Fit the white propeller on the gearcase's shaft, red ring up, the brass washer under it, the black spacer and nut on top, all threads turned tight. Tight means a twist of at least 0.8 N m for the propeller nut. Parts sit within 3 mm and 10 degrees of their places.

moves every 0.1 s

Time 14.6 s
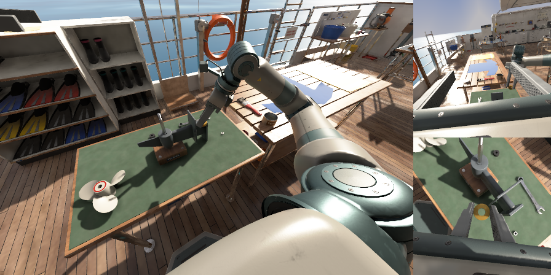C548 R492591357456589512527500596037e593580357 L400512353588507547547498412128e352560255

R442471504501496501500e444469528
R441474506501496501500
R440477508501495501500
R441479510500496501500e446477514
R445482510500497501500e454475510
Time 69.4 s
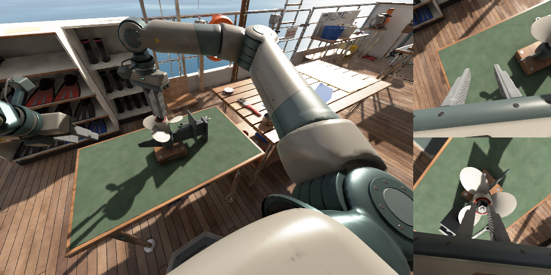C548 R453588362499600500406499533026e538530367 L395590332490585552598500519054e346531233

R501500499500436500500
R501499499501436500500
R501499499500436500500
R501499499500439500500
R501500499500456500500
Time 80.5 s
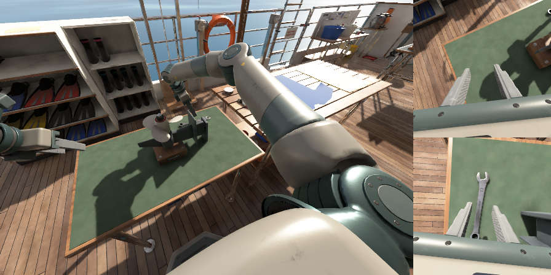C548 R482632423533594513540499408046e526542366 L384596325490585552598500519054e342537220

R505507503501500500500
hold
hold
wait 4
L502499500
hold
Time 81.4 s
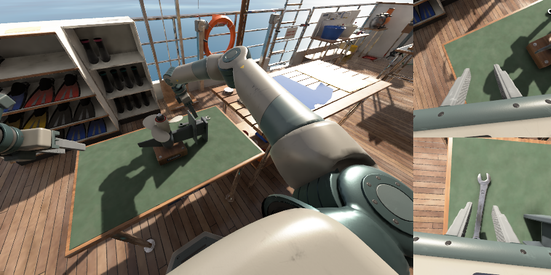C548 R483634424533593514540500408046e526543367 L384596325490585552598500519054e342537220

hold
hold
R504509501
R507519503
R509526504500501500500
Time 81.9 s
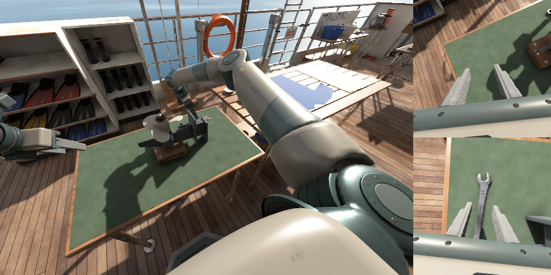C548 R484639425533593514540500408046e526545367 L384596326490585552598500519054e342537221

R509525505
R508521503
R507517502
R506512501
R505509501
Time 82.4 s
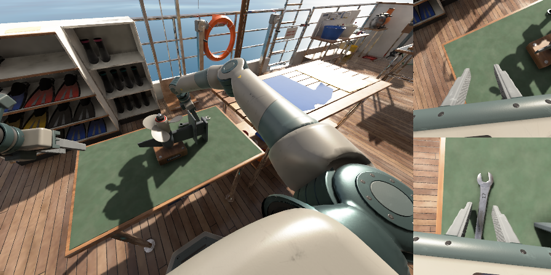C548 R487647426533593513539500408046e526552367 L384596326490585552598500519054e342537221

hold
R502502500
R501500499
hold
hold
R501499499500500501460
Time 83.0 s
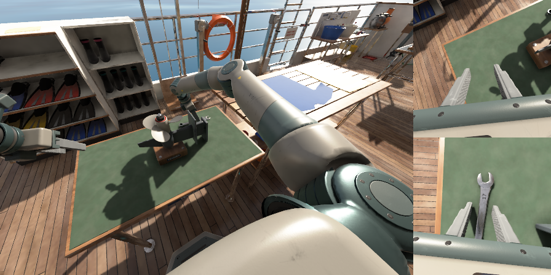C548 R487648426533593514539500408046e527553367 L384596326490585552598500519054e342537221

R501499499500500501460
R501499499500500500475
hold
hold
hold
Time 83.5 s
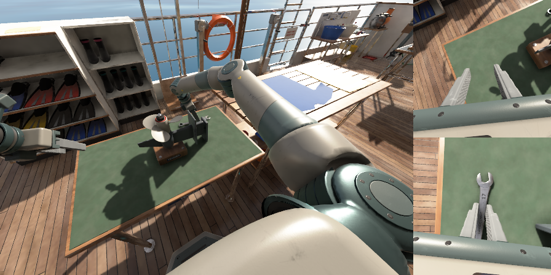C548 R487649426533594513539500408018e527553367 L384596326490585552598500519054e342537221

R500493499
R500483498
R497469497e500480498
R493455494500498501500
R488446490499495501500
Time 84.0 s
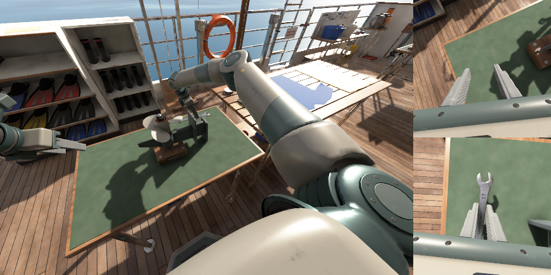C548 R485638425532594514540500408018e528546367 L384597326490585552598500519054e342537220

R483441487499491501500
R480440484499487501500
R478440482499486501500
R478441479499485501500
R478442477499485501500
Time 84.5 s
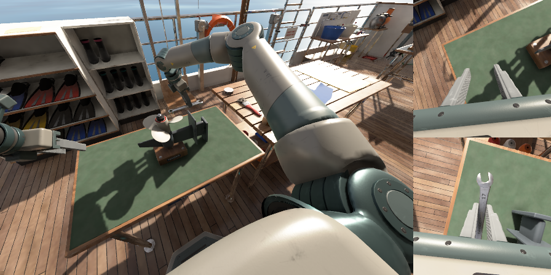C548 R476612418527594519558500418018e530529365 L384597326490585552598500519054e342537220

R478443474499485501500
R479445472499485501500
R480447467499485501500e499466488
R481450463499485501500
R482454458499485500500
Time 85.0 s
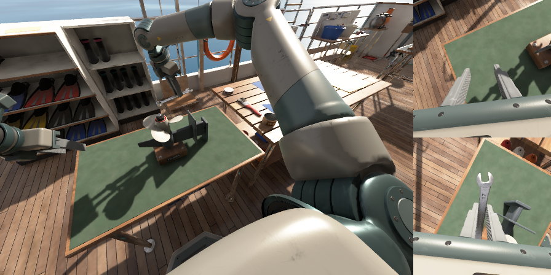C548 R466588404521595524575500434018e532513361 L384596326490585552598500519054e342537221

R483459453500485500500 L501498499
R485466448500485500500
R487473443500485500500
R489480440500485500500
R490487438500485500500
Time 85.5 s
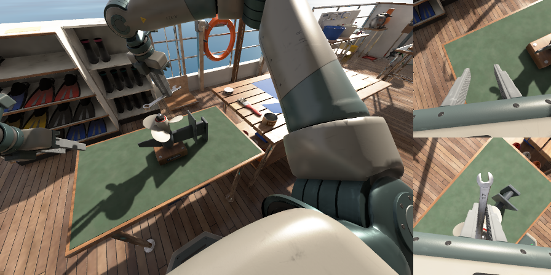C548 R459575380515594530589501454018e534501355 L384596326490585552598500519054e342537221

R490495437500485500500
R490501436500485499500
R490507437501485499500
R490511437501486499500e479492490
R490516441500489499500e476494490
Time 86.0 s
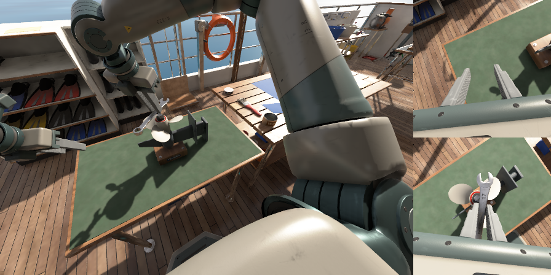C548 R454577352509593534597500476018e530495351 L384596326490585552598500519054e342537221

R490519448500493500500
R493521460
R496520473
R499515484
R500508493499500500500
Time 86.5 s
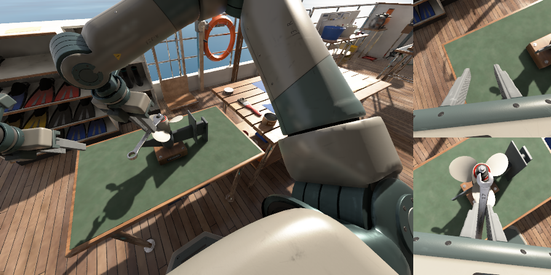C548 R451585338507593535598500480018e520495348 L384596326490585552598500519054e342537221

hold
hold
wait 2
R501500501
R501502503500499500500
R501503504
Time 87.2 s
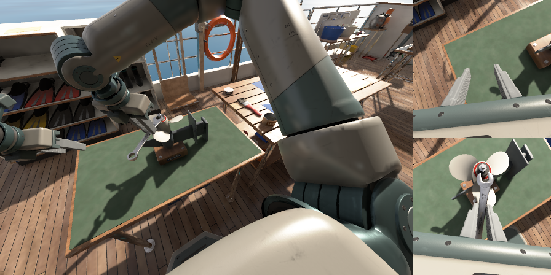C547 R451586338507594534598500480018e519496348 L384596326490585552598500519054e342537221

R501502505
R501501505
R501500506
R501499506
R501499507
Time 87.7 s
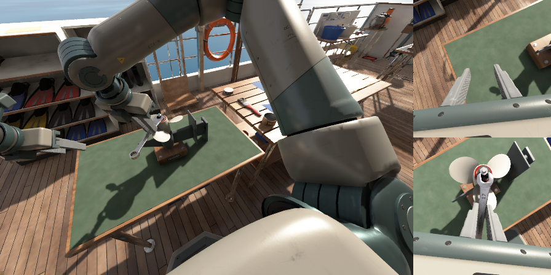C548 R451587341507594534598500481018e520497349 L384596326490585552598500519054e342537221

R501499507
R501499506
R501499506
R501499506
hold
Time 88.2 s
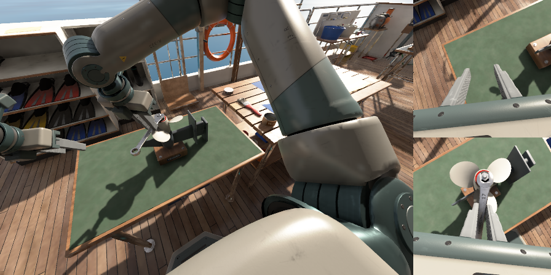C548 R450587344507594534598500481018e521498350 L384596326490585552598500519054e342537221

hold
hold
hold
R498498500500505500500
R494498501500511500500
R492499502500515500500
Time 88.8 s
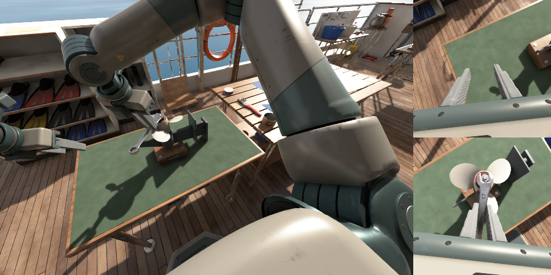C548 R449587345509594534597499475018e519498350 L384596326490585552598500519054e342537221

R491499502501516501500
R491499502501516501500
R491499503501516501500
R492499503500515501500
R493499503500512501500
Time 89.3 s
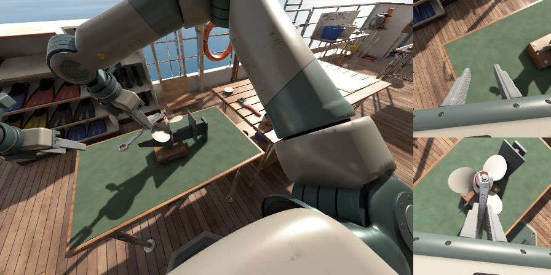C547 R446587346517594531589499454018e512499348 L384596326490585552598500519054e342537221

R494499503500510501500
R495499503501509501500
R495499503501508501500
R496499503501507501500
R497499502
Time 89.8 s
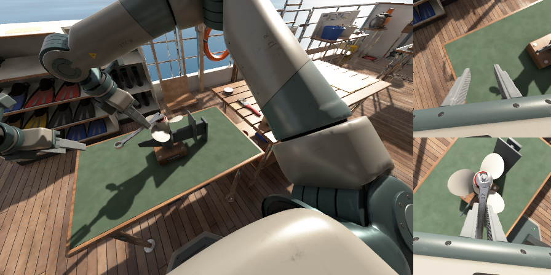C547 R444587347521593529584499445018e509500347 L384596326490585552598500519054e342537221

R497499502501505502500
R497499502501505502500
R497499502501505502500
R497499502501505502500
R496499502501505502500
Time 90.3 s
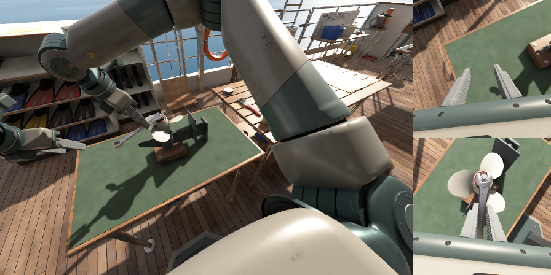C547 R443587347522593528581499442018e508500347 L384596326490585552598500519054e342537221

R496499503500505502500
R496499503500505502500
R496499502501505502500
R497499502
R496499503501505502500
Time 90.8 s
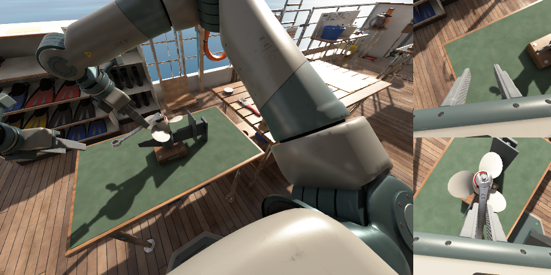C547 R443587348523593527579499438018e507500346 L384596326490585552598500519054e342537221

R496499503501506502500
hold
hold
hold
R498499502501501502500
R499499501501498503500
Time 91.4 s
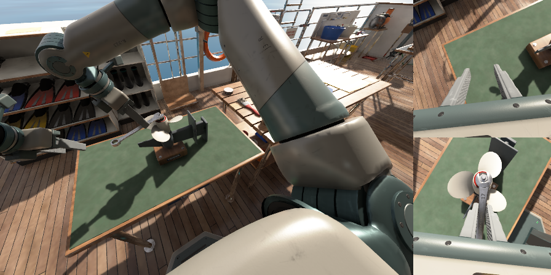C547 R442587348524593527577499436018e506501346 L384596326490585552598500519054e341537221

R501499500501495503500
R502499498501493503500
R501499496
R500498495
R498498494
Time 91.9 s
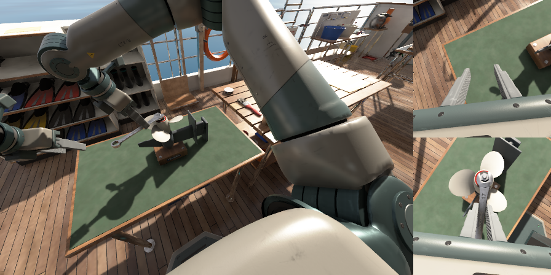C548 R443587347520594529580501441018e509500346 L384596326490585552598500519054e342537221

R498498493
R498499494
R498499494
R498499494
R498499494
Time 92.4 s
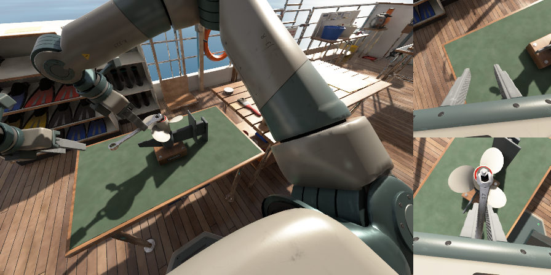C548 R442587344520594529580501441018e507499345 L384596326490585552598500519054e342537221

R498498494
R499498494
hold
R501499498
hold
hold
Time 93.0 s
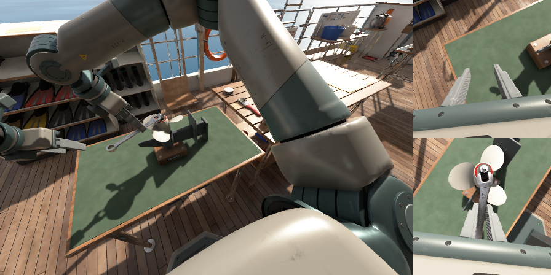C548 R441587343520594529581501441018e507499345 L384596326490585552598500519054e342537221

R501490500
R503482503
R508476519
R516476537e523495508
R521480553e529499513
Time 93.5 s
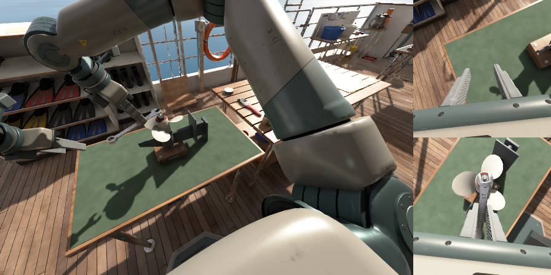C547 R443581349520594529581501441018e512497346 L384596326491585553598499519054e342537221

R524484561e530503515
R526489563
R527493563501502500500
R529500561501504500500
R531505561500507500500
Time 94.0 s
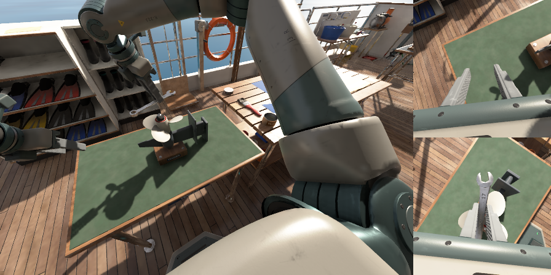C548 R454577376520594528580501440018e525499353 L384596326490585552598500519054e342537221

R533513558500509500500
R534519556500510501500
R534528552501510501500
R533533548501510501500
R532540544501510500500
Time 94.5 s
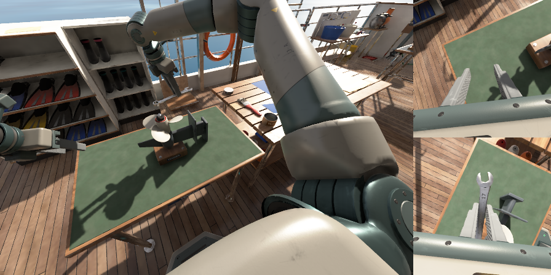C548 R468587401523594524570501428018e534509360 L384596326490585552598500519054e342537220

R530544540500510500500
R528550536500510500500e500533512
R525554532501510500500
R522556528501510500500
R519558525501510500500
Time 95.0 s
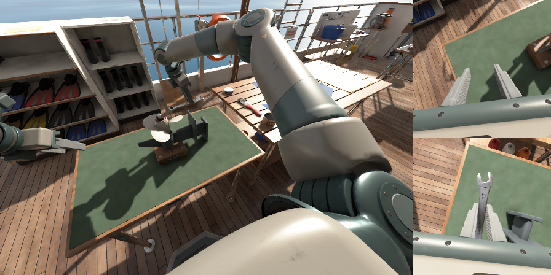C548 R480609417527594520557501418018e535524365 L384596326490585552598500519054e342537220

R516561522501510499500
R514563520501510499500
R511560516501508500500
R509555512501505500500
R506544507
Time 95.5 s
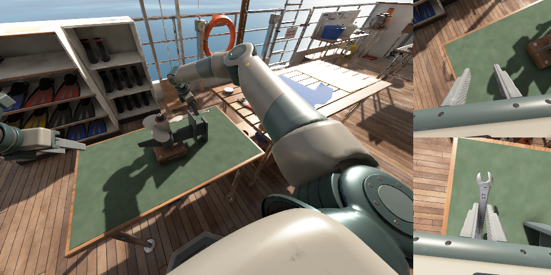C548 R486637426531594516546500411018e530543367 L384596325490585552598500519054e342537220

R504534503501501500500
R502523501
R501515500
R500508499
hold
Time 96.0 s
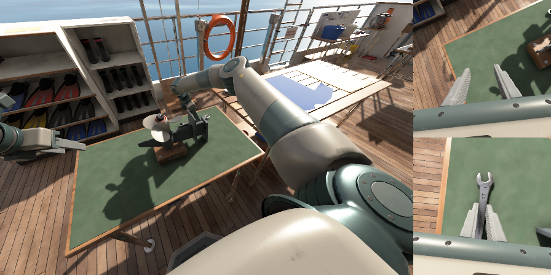C548 R487648427531594516545501411018e528551367 L384596325490585552598500519054e342537220

R501499499
hold
hold
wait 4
R501498499500500500529
hold
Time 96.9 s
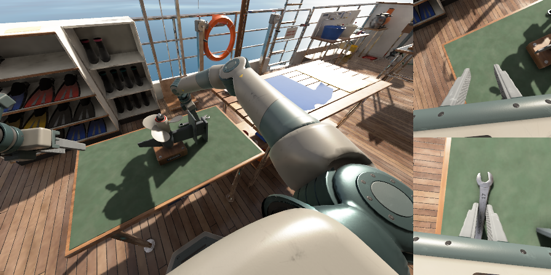C548 R487648427531594517545501411033e528551367 L384596326490585552598500519054e342537220

hold
hold
R500495499
R498487498
R501476500
R509467503
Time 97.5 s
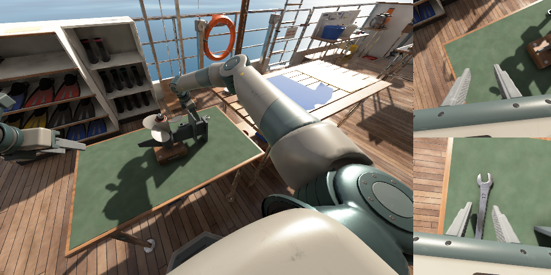C548 R486644427531594517545501411047e528549367 L384596326490585552598500519054e342537220

R518459508
R524454512
R526453513e518475500
R526455512e515475499
R522462511e512481498
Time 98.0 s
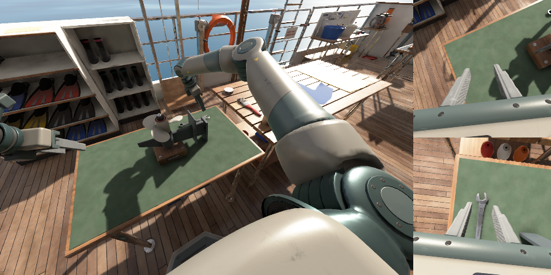C548 R495625432531594517545501411047e537537368 L384596326490585552598500519054e342537220

R517469509
R512479506
hold
R503496500
hold
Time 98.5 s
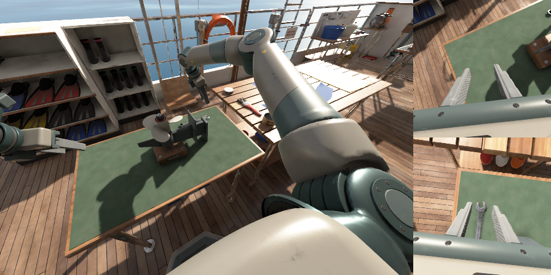C548 R500617435531594516545501411047e541532368 L384596326490585552598500519054e342537220

hold
hold
hold
hold
hold
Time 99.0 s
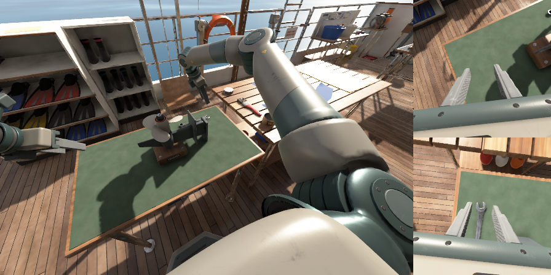C548 R500617435531594516545501411047e541532368 L384596326490585552598500519054e342537220

hold
hold
hold
hold
hold
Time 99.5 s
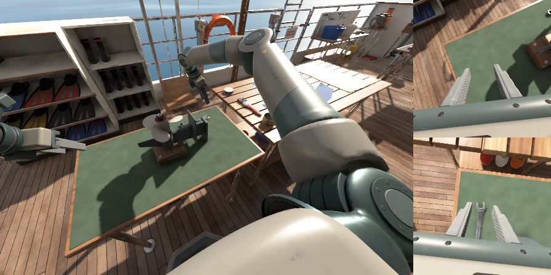C548 R500617435531594516545501411047e541532368 L384596326490585552598500519054e342537220

done
